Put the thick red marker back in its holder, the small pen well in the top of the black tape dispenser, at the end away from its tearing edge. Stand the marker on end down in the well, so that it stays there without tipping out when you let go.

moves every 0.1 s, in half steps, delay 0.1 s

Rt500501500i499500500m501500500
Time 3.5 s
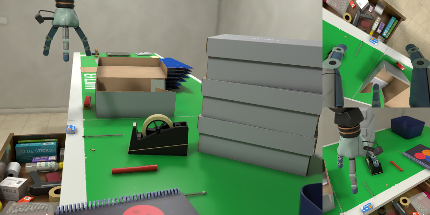C516 R423539524500600500477500597142t500418647i571541647m429541647e362467464

R504500498500504500500t500512500i490494500m510494500
R510502497500510500500
R522504495500520500500t500510499i491495499m509495499
R536504490500532500500t500507499i491495499m509495499
R550506483500548500500t500506500i490495500m510495500
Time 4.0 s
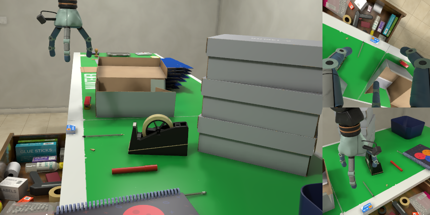C516 R427540524500600500488500599121t500431647i559534647m441534647e364468465

R564510475500562500500t500505500i490494500m510494500
R574514468500570500500t500506500i489494500m511494500
R580516460500578500500t500507500i490494500m510494500
R584518453500582500500t500508500i490494500m510494500
R584520449499582498500t500509500i490494500m510494500
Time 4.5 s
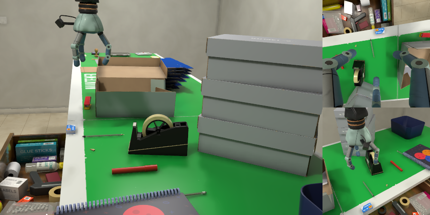C516 R446543515499600500550501587090t500442646i543525647m457525647e374473467

R580522446499582498500t500509500i490494500m510494500
R577524444499580498500t500509500i490494500m510494500
R574528438499580498500t500511500i491495500m509495500
R571530433499578498500t500512500i496497500m504497500
R567532430499578498500t500512500i497498500m503498500
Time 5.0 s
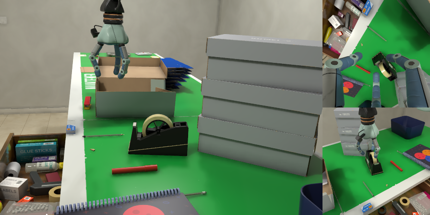C516 R467549500499600500596501527057t500457647i529517647m471517647e388481465

R565534427500578500500t500501500i498499500m502499500
R562538424500576500500t500507498i487493496m513493496
R558542422499576498500t500505500i499500500m501500500
R555546419499576498500t500511497i490494496m510494496
R550548419499572498500t500501501i505503502m495503502
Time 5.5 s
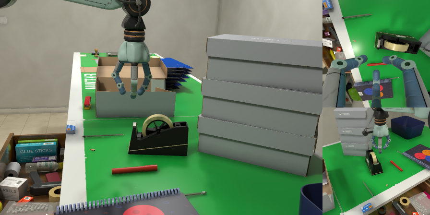C516 R485560479499600501589502455039t500469646i522513645m478513645e400491459

R546556417499570498500
R542562417499570498500m493504502
R534566423499562498500
R526566434499552498500
R518566448499542498500
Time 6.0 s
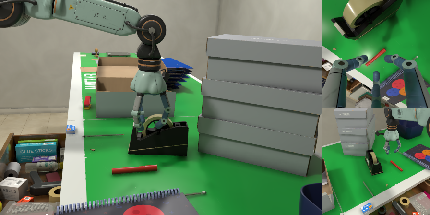C516 R496576457499600501545501411045t500469647i526515647m473515647e410501451

R511564460499530498500
R505554475499518498500
R500546487499510498500
R497534495
R496522497500502500500
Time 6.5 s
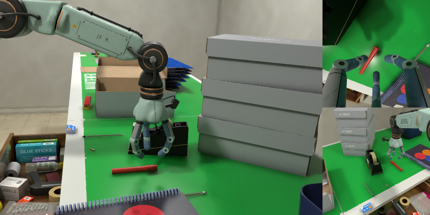C516 R498591449500600500525500403046t500469647i526515647m473516647e414507446

R499512498
R500504500
hold
hold
R500502500
R502508504500502500500
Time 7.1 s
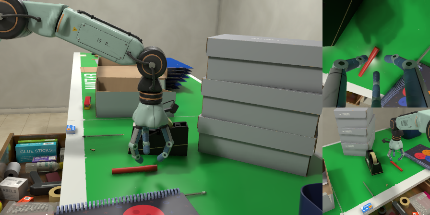C516 R498594449500600500524500403046t500469647i526515647m473516647e414507446

R502518508
R502528508500502500500
R503534505
R501534502
R500528500
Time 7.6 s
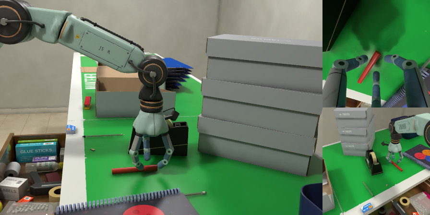C516 R498600451500600500523500403046t500469647i526515647m473516647e416510447

R500518500
R500510500
R500506500
hold
Ri501500500
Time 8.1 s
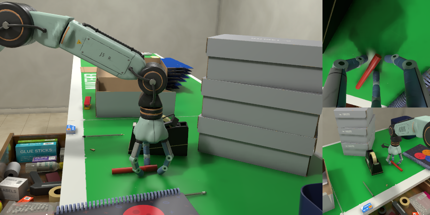C516 R498604451500600500523500403046t500469647i526515647m473516646e417512447

hold
Rt500505500i495497500m504498500
R501502502
R501504502t500505500m504498500
Rt500504500i496498500m504498500
R498506501t500505500i495497500m504498500
Rt500505500m504498500
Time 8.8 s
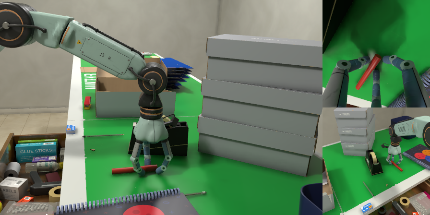C516 R498604451500600500523500403035t500475647i522513647m477513646e417512447

Rt500505500i495497500m504497500
R500506500t500505500i495497500m504497500
Rt500501500m504497500
Ri500499500m504497500
Rm505497500
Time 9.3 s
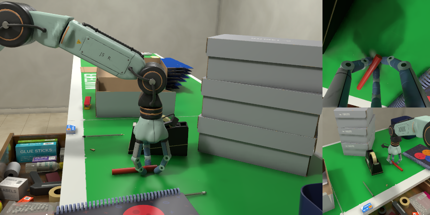C516 R498604451500600500523500403025t500480647i518511647m482511647e417512447

Rm505497500
Rm505497500
Rm505496499
Rm506496499
Rm503497499
Rt500507497i492495496m507495496
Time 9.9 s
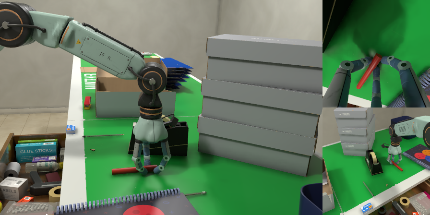C516 R498604450500600500523500403023t500479647i518510647m487508647e417512447

Rt500513494i485491492m514491492
Rt500517492i481489489m518488488
Rt500517492i487491492m516487489
Rt500516493i494493496m512486491
Ri496493497m510485491
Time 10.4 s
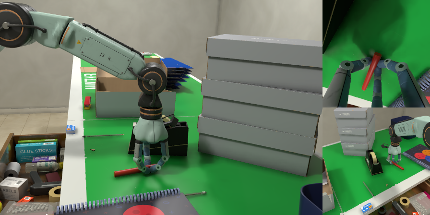C516 R498604451500600501523501403012t500480646i507507642m493509645e417512447

Rm509485491
R502504499i496492497m509484491
R502496499
R502484499t500517492i497492497m508483491
R501462502502500499500t500515493i501494499m505485494
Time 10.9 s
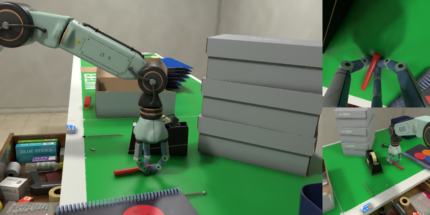C516 R498603451500600501523501403012t500479647i508506643m493508645e417512447

R502440504506496499500t500513494i504497501m502487496
R506418506514490501500t500514494
R509408509523486501500t500516493i504496501
R514410513533480498500t500518491i502494500m504486494
R515416519541474496500t500519491i500493499m506484493
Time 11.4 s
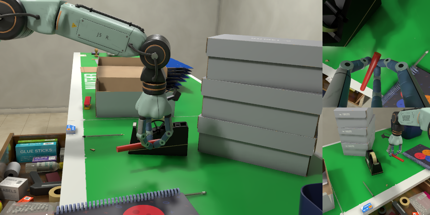C516 R500583453500599514531513406013t500479647i510506644m492507645e414507445

R511430521546472494500t500520490i498492497m507483491
R509442522551472489500t500519491i499493498
R509452525551476485500m506483492
R511460526551478480500
R518462525550482476500t500519490i500493498
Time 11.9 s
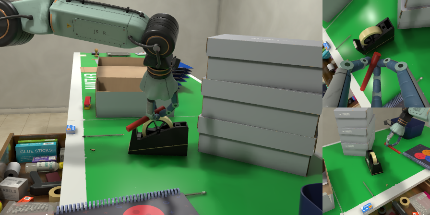C516 R503566461501584554555545430012t500479647i509505643m492507644e416510436

R525466525550486474500
R530470527549492469500i501492499
R536474529548498468500
R534478530545506465500
R531484533544512463500
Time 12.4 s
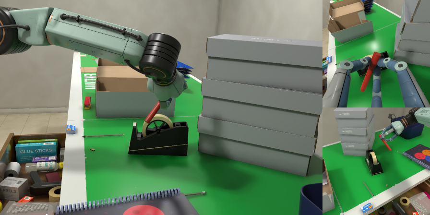C516 R511556469514550585574552457012t500479647i510505644m493507644e417514430

R527486538538520462500
R527492542534528462500
R527496542528532467500
R525502539522534473500
R524504537513534477500t499520490i501493499m505484493
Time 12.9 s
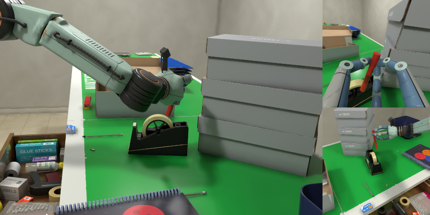C516 R519552480544512589580539455012t500479647i510505644m493507644e414507434

R520510534507532483500
R519514531503526489500
R516516526502518495500
R512514519501510497500t500515493i503496500m501489497
R508510511502506499500
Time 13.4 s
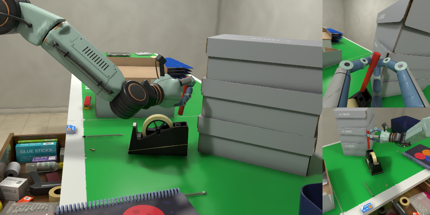C516 R525554488565502576572533439012t500479647i510505644m492507644e413504442

R504506507
Rt500516492
hold
hold
hold
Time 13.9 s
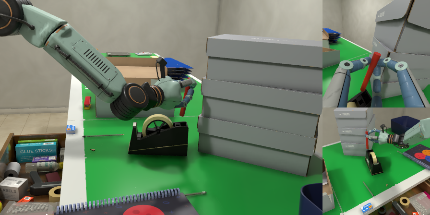C516 R526556489566501575571533437013t500479647i510505644m492507645e413505443

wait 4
R509508486501500506500
R517516473500502513500
R519520472500502513500
R513520482500502513500
R506514490501502511500
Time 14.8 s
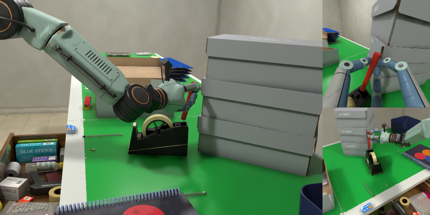C516 R528558485566505575568538437013t500479647i510505644m492507645e414508441

R503508496499502507500
R502506499500500504500
R503506501
R503508501499500498500
R499508503500500496500
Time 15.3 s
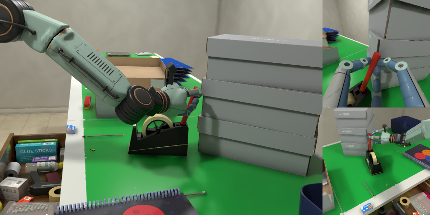C516 R530561483566509574565542437013t500479647i510505644m492507645e415509441

R495506503501500493500
R493506499501500488500
R488506499501500484500
R487506500502500483500
R487506500501500481500
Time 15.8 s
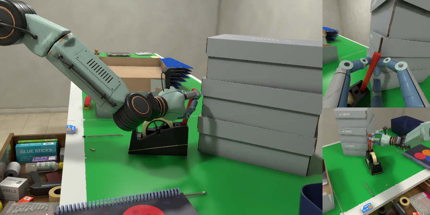C516 R528563484567503574568536437013t500479647i510505644m492507645e416510441

R484510499501500481500
R484510499501500481500
R487508500501498484500
R492504502
hold
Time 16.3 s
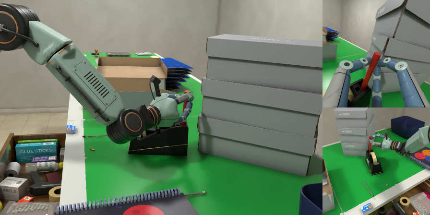C516 R524565484566491574574525437013t500479647i510505644m492507645e417513441

hold
hold
R499506503495500498500
R497514506489500497500
R496520509488500495500
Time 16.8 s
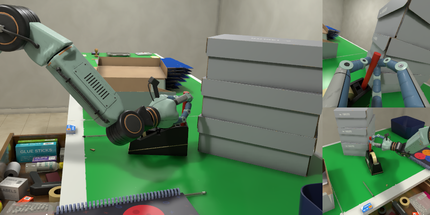C516 R524566484566492575574522437013t500479647i510505644m492507645e417513441

R497526506489502497500
R497528504492502498500
R499528503495500498500
R500524500
R499518498
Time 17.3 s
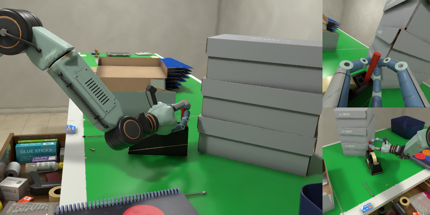C516 R523573486566496575575515435013t500479647i510505644m492507645e418515442

R499512498
R500508500
R500506500
hold
hold
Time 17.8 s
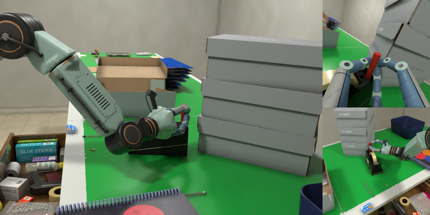C516 R523575485566496575575515435013t500479647i510506644m492507645e419518441

hold
Rt500508497i501498500m502495498
Rt500499500i499500500m501500500
Rt500498500i502501500m498501500
Rt500496500i504502500m496501500
Rt500496499i509504501m489504500
Rt500496500i509504502m487504501
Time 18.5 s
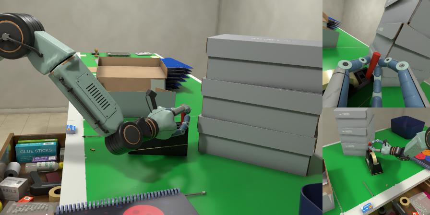C516 R523575485566496575575515435019t500475647i512507644m490509645e419518441

Rt500501500i507504502m491503501
Rm492502502
R500502500t500499500i504503501m489503502
R497498499t500498500m488503502
R494490494t500489500i511506501m479508502
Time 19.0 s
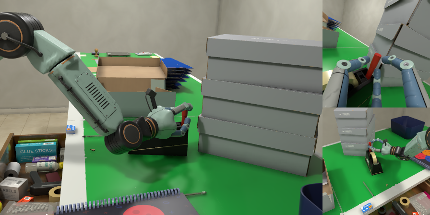C516 R523575485566496575575515435034t500474647i521512646m481514646e419517441

R490482489t500484500i515509501m474511500
R484472483i513507500m476510498
R478460475m487506499
R472448469m503500500
R468440465m509497501
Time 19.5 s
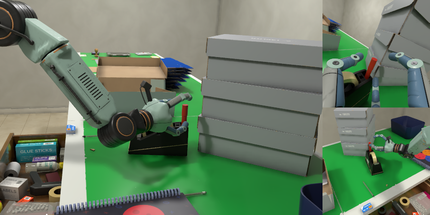C516 R518567480566496575574515435076t500457647i536521647m453525646e416510439

R469440462m509497501
R471446466m505498500
R481464476
R493482490
R499496498
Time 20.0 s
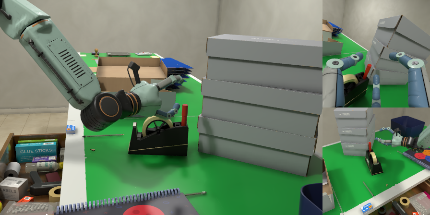C516 R511554472566496575574515435070t500457647i537521647m462522646e408498435

hold
hold
hold
hold
hold
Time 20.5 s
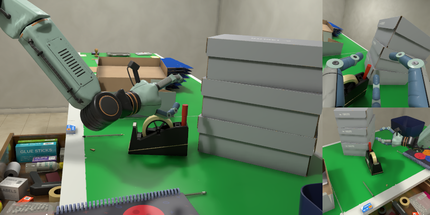C516 R511554472566496575575515435070t500457647i537521647m462522646e407497435

hold
hold
hold
hold
hold
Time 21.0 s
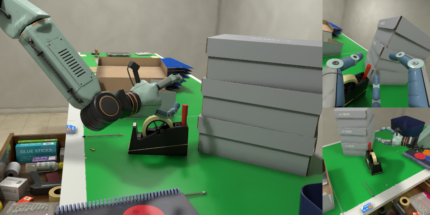C516 R511554472566496575575515435070t500457647i537521647m462522646e408497435

done
